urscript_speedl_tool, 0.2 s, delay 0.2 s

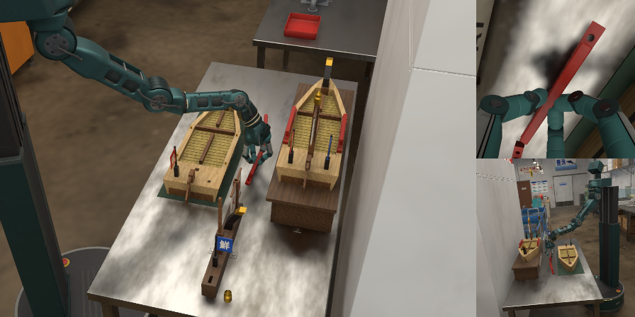R 89 1256 1509, 0 100 0, -95 0 30, 5, tips 0 -18 152, 6 3 148, -6 3 147. Base. Camera 1294, 2 64 77, 100 -2 0

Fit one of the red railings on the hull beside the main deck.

speedl(in_tool([0.001, 0.004, -0.064, 0.00, 0.00, 0.00]), a=5)
rq_move(213)
set_thumb([0.000, 0.000, 0.000])
set_index([0.000, 0.000, 0.000])
set_middle([0.000, 0.000, 0.000])
set_base([0.000, 0.000, 0.00])
